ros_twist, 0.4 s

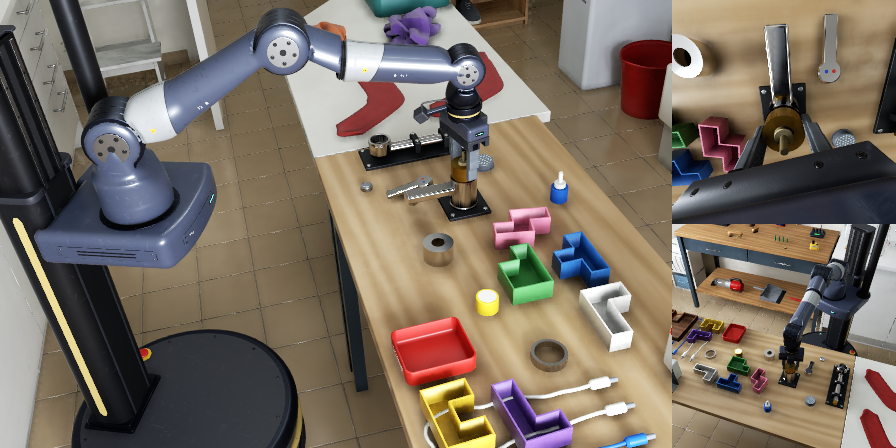R 700 177 898, 0 0 -100, -57 82 0, 50. Camera 778 -1106 1750, -22 77 -60, 98 19 -10

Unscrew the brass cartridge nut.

twist: {linear: {x: 0.000, y: -0.001, z: 0.001}, angular: {x: -0.01, y: 0.00, z: 2.09}}
gripper: {position: 0.040}
